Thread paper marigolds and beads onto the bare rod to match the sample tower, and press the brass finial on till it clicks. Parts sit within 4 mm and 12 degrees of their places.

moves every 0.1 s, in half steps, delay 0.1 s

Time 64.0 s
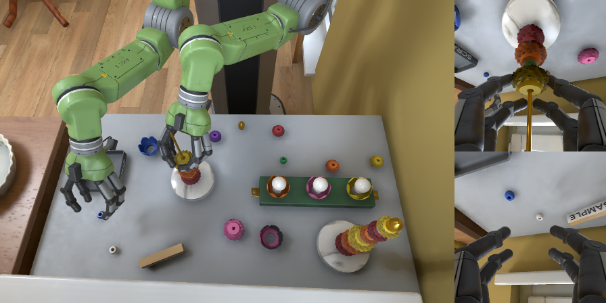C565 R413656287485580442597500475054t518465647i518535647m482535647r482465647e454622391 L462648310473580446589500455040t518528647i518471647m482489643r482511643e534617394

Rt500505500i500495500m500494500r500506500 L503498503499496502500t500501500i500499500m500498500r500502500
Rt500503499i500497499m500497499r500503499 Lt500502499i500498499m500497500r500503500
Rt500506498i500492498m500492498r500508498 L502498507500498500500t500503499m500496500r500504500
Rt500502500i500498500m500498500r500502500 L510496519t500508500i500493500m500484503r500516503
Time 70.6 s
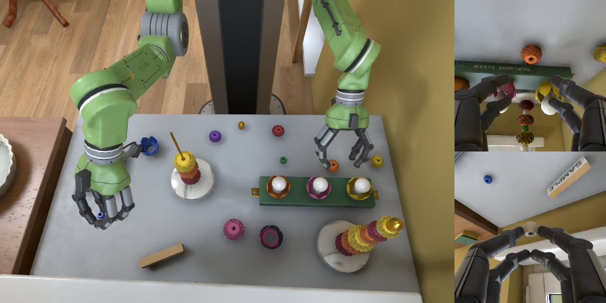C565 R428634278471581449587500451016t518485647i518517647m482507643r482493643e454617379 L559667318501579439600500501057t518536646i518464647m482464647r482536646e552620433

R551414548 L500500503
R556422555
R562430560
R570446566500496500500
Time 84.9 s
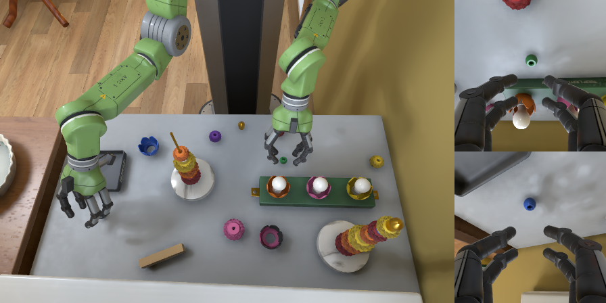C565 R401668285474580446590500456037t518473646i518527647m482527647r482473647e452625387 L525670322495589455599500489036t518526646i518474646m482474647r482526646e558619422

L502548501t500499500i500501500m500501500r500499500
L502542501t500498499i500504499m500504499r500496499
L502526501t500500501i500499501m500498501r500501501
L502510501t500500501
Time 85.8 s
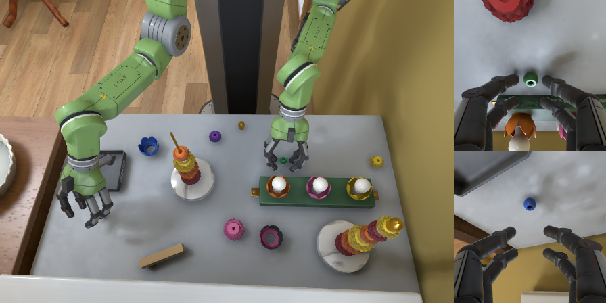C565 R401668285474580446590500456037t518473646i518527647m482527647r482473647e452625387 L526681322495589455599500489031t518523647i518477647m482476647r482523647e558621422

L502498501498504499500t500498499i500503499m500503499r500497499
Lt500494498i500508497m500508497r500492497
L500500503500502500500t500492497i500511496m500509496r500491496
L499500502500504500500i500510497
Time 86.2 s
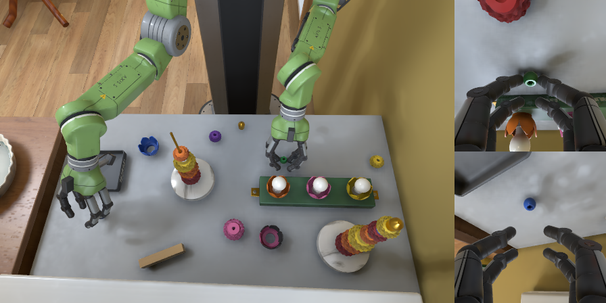C565 R401668285474580446590500456037t518473646i518527647m482527647r482473647e452625387 L526681322494589455599500487017t518516646i518483646m482486645r482514645e558621422

L500490500
L502470501i500510497
L496444502r500499500
L486418498502502501500
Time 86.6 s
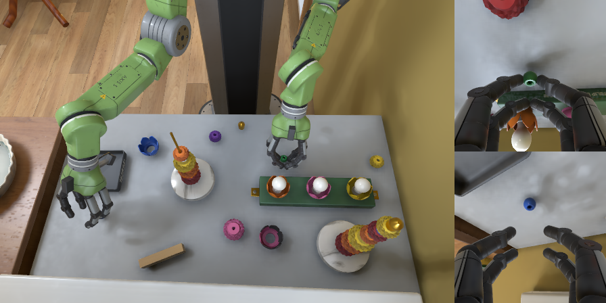C565 R401668285474580446590500456037t518473646i518527647m482527647r482473647e452625387 L526677322494589455599500486016t518515647i518484646m482493643r482508643e558621422

L468406494503504500500
L447404489503506500500
L431406486504508498500
L425408487506508499500
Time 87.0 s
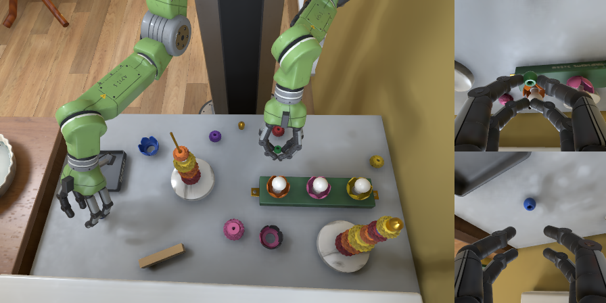C565 R401668285474580446590500456037t518473646i518527647m482527647r482473647e452625387 L519661321493589456599500483016t518516647i518484646m482493643r482508643e556618417

L425410487506508499500
L427410488506510499500e453476429
L427408488506510499500
L427408488506510499500
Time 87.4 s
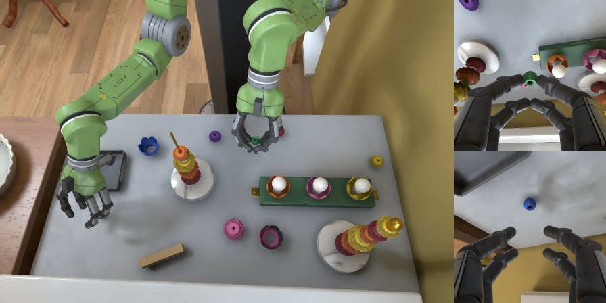C565 R401668285474580446590500456037t518473646i518527647m482527647r482473647e452625387 L504643318491591459597500477016t518516647i518484646m482493643r482508643e549614404

L427408488504508498500
L427410488504510498500
L422412487503510500500
L419416487502512501500
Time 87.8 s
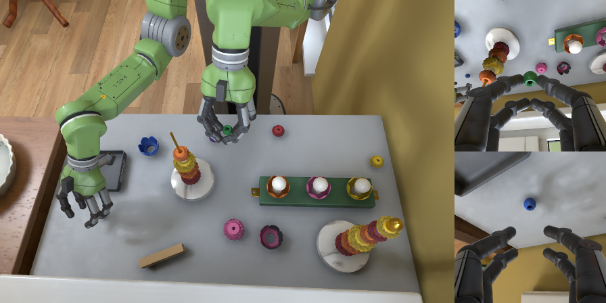C565 R401668285474580446590500456037t518473646i518527647m482527647r482473647e452625388 L487622315489592463595499470016t518516647i518484646m482493643r482508643e537604391

L415428486497514503500
L412444484491518505500
L419460484489518507500
L438476490489516507500
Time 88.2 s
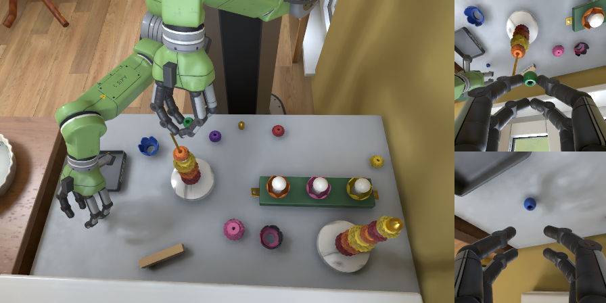C565 R401668285474580446590500456037t518473646i518527647m482527647r482473647e452625388 L469609311484591462592499460016t518516647i518484646m482493643r482508643e525594382

L463488495491512505500
L486496498495506503500
hold
hold
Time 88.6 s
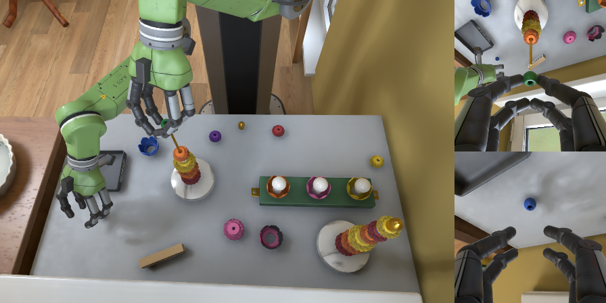C565 R401668285474580446590500456037t518473646i518527647m482527647r482473647e452625388 L461606309479589459589500454016t518516647i518484646m482493643r482508643e521593380

hold
L500500503
hold
L502500504
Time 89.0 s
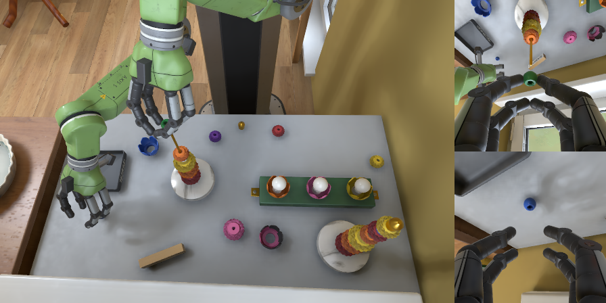C565 R401668285474580446590500456037t518473646i518527647m482527647r482473647e452625388 L461606309479589459589500454016t518516647i518484646m482493643r482508643e521593380

hold
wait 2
L502514501
L502528501
L503534503
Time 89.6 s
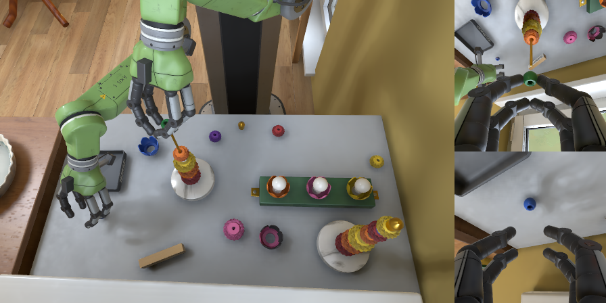C565 R401668285474580446590500456037t518473646i518527647m482527647r482473647e452625388 L461607309479589459589500454016t518516647i518484646m482493643r482508643e521593380

L503530503
L503540503
L503552503
L500568503
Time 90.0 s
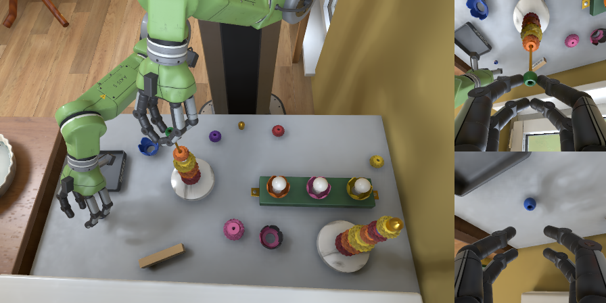C565 R401668285474580446590500456037t518473646i518527647m482527647r482473647e452625388 L461614309479589459589500455016t518516647i518484646m482493643r482508643e523597381

L500574503
Re498498499 L503568503e511536509
L503550503
L503526503
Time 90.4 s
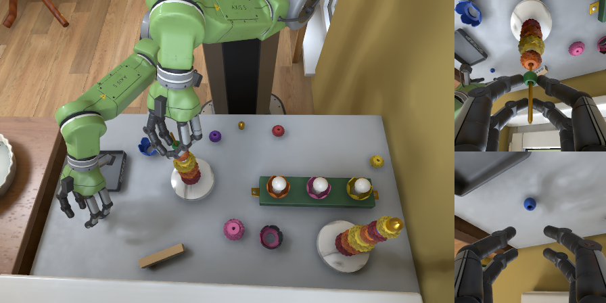C565 R401668285474580446590500456037t518473646i518527647m482527647r482473647e452625388 L461630309479589460589500454016t518516647i518484646m482493643r482508643e525604384

hold
hold
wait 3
L502496501
hold
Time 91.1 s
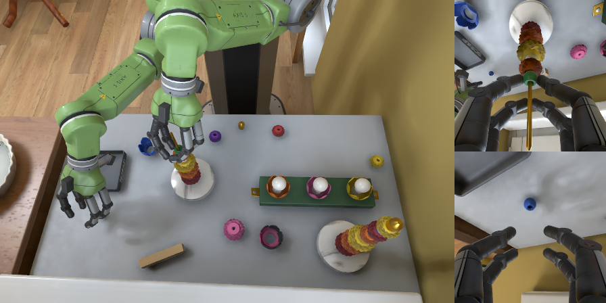C565 R401668285474580446590500456037t518473646i518527647m482527647r482473647e452624388 L462633309479589459589500454016t518516647i518484646m482493643r482508643e526606385

hold
hold
L500498503500502500500t500496499i500505499
L500498503500504500500t500499500i500501500m500501500
L503498503500504500500t500501500i500499500m500499500r500501500
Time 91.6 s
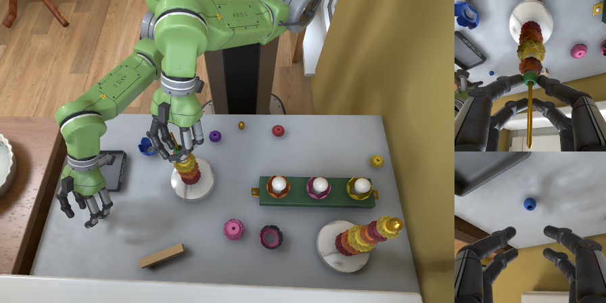C565 R401668285474580446590500456037t518473646i518527647m482527647r482473647e452624388 L461633309479589460589500454017t518516647i518483647m482493643r482508643e526606385

Lt500502499i500499499m500498500r500502500
L503498503500502500500t500502499i500498499m500497500r500503500
L502498504500504500500t500503500i500497500m500496500r500504500
L509496518t500508500i500492500m500488502r500512502
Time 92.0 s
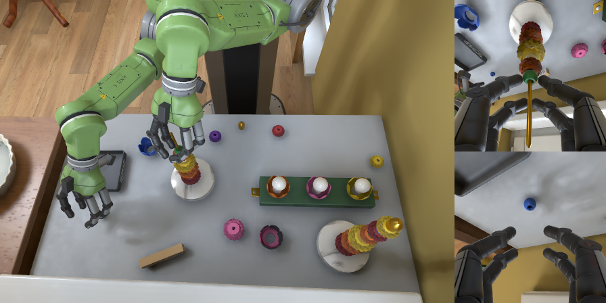C565 R401668285474580446590500456037t518473646i518527647m482527647r482473647e452624388 L462633309478589460588500452021t518518646i518481646m482490643r482510643e526606385

L520494535t500512501i500487501m500482503r500518503
L532490561t500511500i500489500m500482502r500518502
L544488578m500488501r500512501
L557502579501500498500r500506501
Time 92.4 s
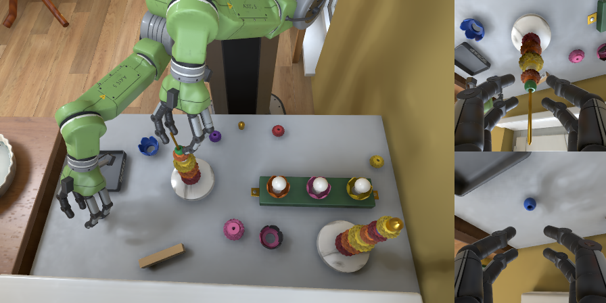C565 R401668285474580446590500456037t518473646i518527647m482527647r482473647e452625388 L466631318477589460587500451045t518531647i518470647m482473646r482527646e530608389

L567520569505502497500m500497501r500503501
L575542550508504496500
L581556537509506495500
R502498501 L586564531511506493500
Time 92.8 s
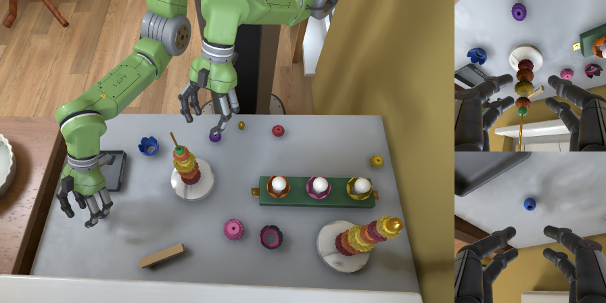C565 R401668285474580446590500456037t518473646i518527647m482527647r482473647e452624388 L480637330478590463586501449048t518532647i518468646m482468647r482532647e542612401

L588564532509506492500
L585564532508504494500
L585564532508504494500
L585564532508506494500
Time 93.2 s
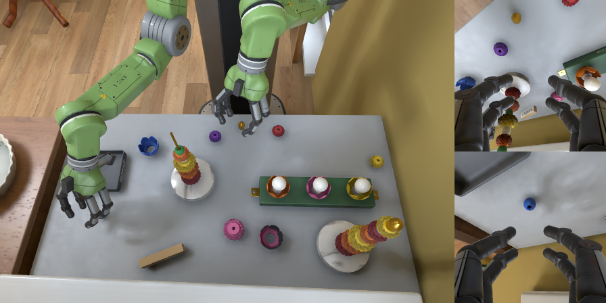C565 R401668285474580446590500456037t518473646i518527647m482527647r482473647e452624388 L497650337480593470584500446048t518532647i518468646m482468647r482532647e554615412

L585564532508506494500
L582562530508504494500
L576556527508504494500
L560544524505504494500
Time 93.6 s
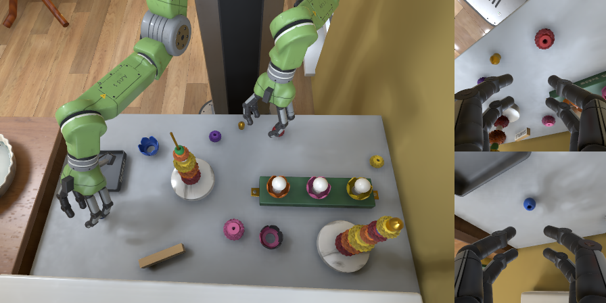C565 R401668285474580446590500456037t518473646i518527647m482527647r482473647e452624388 L514663343483596477582501443048t518532647i518468646m482468647r482532647e560616423

L540530518504502495500
L521518510
L507506504
hold
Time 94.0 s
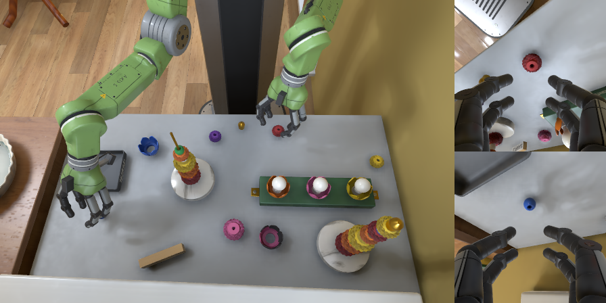C565 R401668286474580446590500456037t518473646i518527647m482527647r482473647e452624388 L522669346485597479581500441048t518532647i518468646m482468647r482532647e561616429

hold
L502512501t500499500i500501500m500502500r500498500
L503526500t500495499i500507499m500508498r500493498
L503542500t500498500i500502500m500503500r500498500
L503548500t500498500i500503500m500503500r500497500
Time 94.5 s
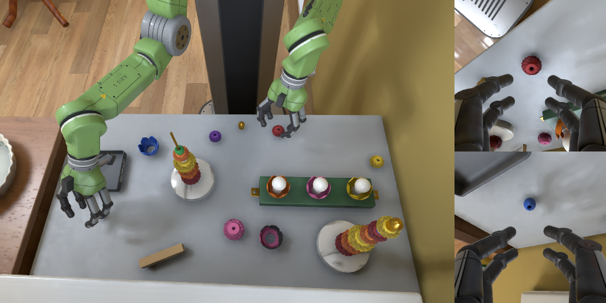C565 R401668286474580446590500456037t518473646i518527647m482527647r482473647e452624388 L522671346485597480581500441045t518530646i518470646m482471646r482529646e561617429

L502546501499502502500i500499501m500498501r500501501
L502534501
L502518501r500501500
hold
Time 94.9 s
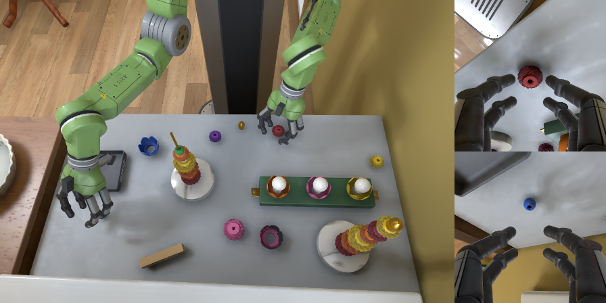C565 R401668285474580446590500456037t518473646i518527647m482527647r482473647e452624388 L522680346484597479580501441042t518529646i518471647m482472647r482528647e561618430

hold
hold
L499500502t500495500i500506500m500506500r500494500
L497500503498504499500t500489500i500512500m500512500r500489500
Lt500488500i500513500m500513500r500488500
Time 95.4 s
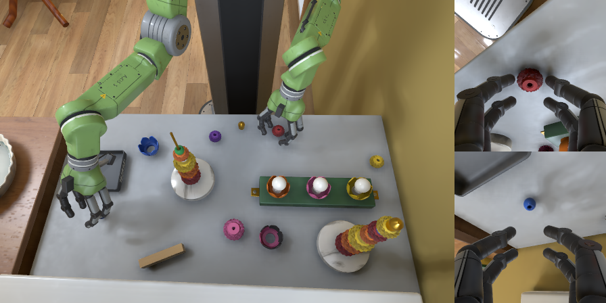C565 R401668285474580446590500456037t518473646i518527647m482527647r482473647e452624388 L522681346484597479581500441039t518527646i518472647m482472647r482528647e561619430

L499498502500504500500t500498500i500504499m500504499r500497499
Lt500497498i500508497m500504498r500496498
L500498500500502500500t500493497i500513495m500507496r500493497
L502482501500502500500t500491496i500513495m500509496r500491496
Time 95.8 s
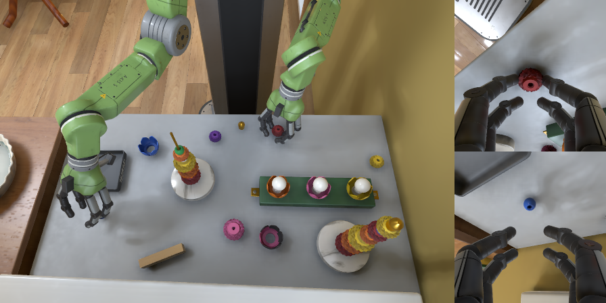C565 R401668286474580446590500456037t518473646i518527647m482527647r482473647e452624388 L522681346484597479579500439028t518522647i518478647m482483646r482518646e561619430

L500462500t500489496i500514495m500509497r500491497
L491436498500504500500i500514496
L480418493500508500500t500489497
L460414482500516500500m500501500r500499500e486496454
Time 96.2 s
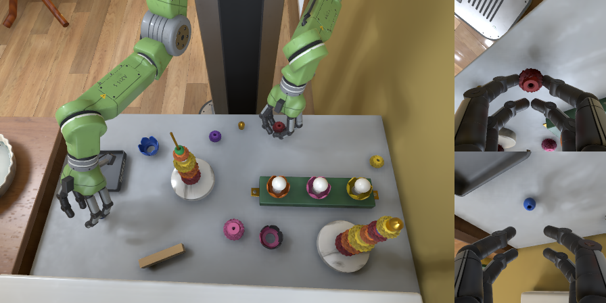C565 R401668285474580446590500456037t518473646i518527647m482527647r482473647e452624388 L522676346484597480578500438026t518521646i518479646m482492642r482509642e561617429

L441418471500522500500e474500434
L429420467500524500500
L427422465500522500500
L429424467502516501500
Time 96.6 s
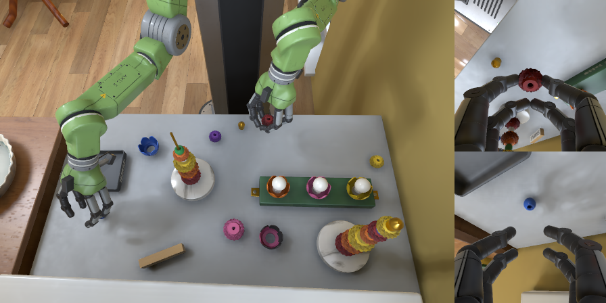C565 R401667286473580446590500456037t518473646i518527647m482527647r482473647e452624388 L512659341482596481570499429026t518521646i518478647m482493642r482508642e557616418

L432420466
L433418468499500502500
L436418467499494502500
L436420467499490502500
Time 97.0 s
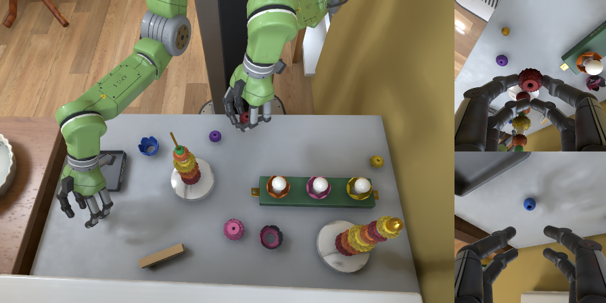C565 R401668285474580446590500456037t518473646i518527647m482527647r482473647e452624388 L496641333480596483564500423026t518521646i518478647m482493642r482508642e548611403

L436418467499486504500
L437418466497484503500
L437420466499484502500
L436422462499484502500
